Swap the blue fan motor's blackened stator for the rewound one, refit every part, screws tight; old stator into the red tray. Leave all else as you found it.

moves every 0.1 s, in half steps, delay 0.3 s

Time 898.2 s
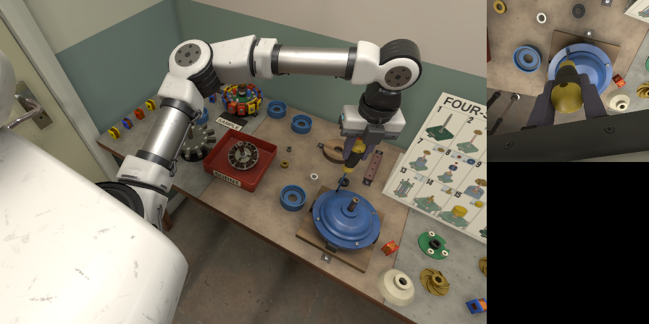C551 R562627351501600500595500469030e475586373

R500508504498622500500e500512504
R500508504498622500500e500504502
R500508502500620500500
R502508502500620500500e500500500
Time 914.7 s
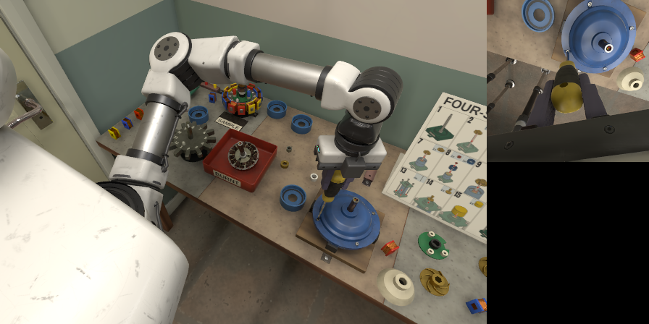C551 R546627330501600500599499489030e466581374

R498506502500622502500
R498506504498622502500e506522506
R500506504498622502500e500510504
R500506504500622500500e496498500
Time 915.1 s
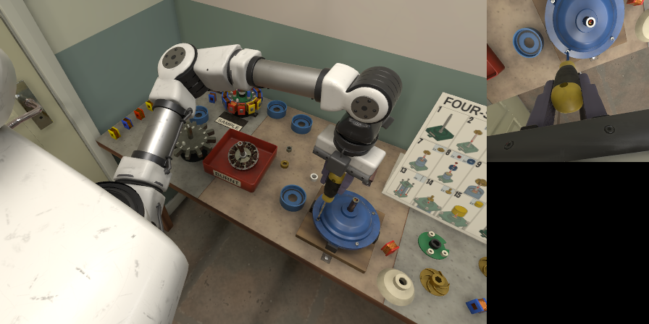C551 R545627331501600500559500419030e469589376

R500506502500622500500e500506502
R502506504500620502500e500500500
R502506504500622502500e504506502
R502506502500622500500e500498500
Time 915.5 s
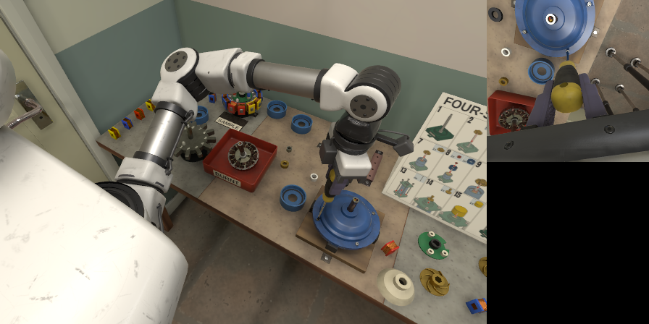C551 R545627331501600500478500402030e469590376

R502506502500622500500e502502500
R502506502500622500500e500498498
R504506500500622500500e504510502
R502506500500622500500e502500500
